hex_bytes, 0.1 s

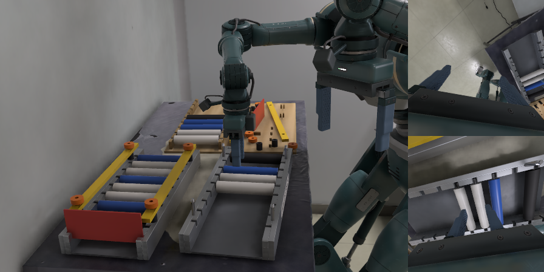R 57 487 1147, 0 100 -1, 23 1 97, 41. L 219 281 740, 1 100 0, -52 0 85, 110. Base. Camera 590, -2 35 94, 100 6 0

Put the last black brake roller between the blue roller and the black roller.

8739107D58008008009F9800800800800800800000800800800
